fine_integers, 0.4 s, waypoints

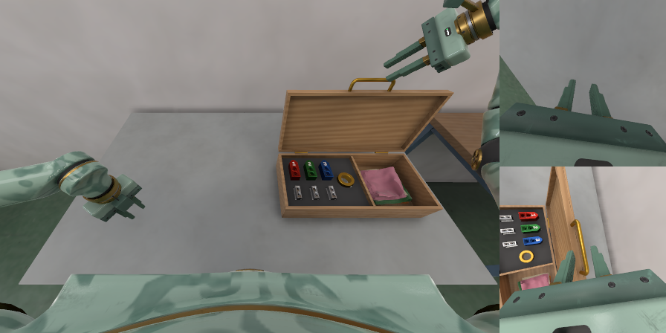R 596 -381 379, 37 47 -80, 90 1 43, 31. L 311 354 97, 0 0 -100, 86 -50 0, 27. Base. Head 0 54. Camera 123 0 593, 58 0 -81, 0 -100 0
59606,-38144,37944,-19526,-22131,-9794,3065,31141,35398,9678,27194,15656,47,2742,0,0,0,15,9495

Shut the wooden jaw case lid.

59711,-37890,37370,-19572,-22111,-9807,3065,31120,35383,9695,27177,15647,38,2742,2,-9,0,-3,9495
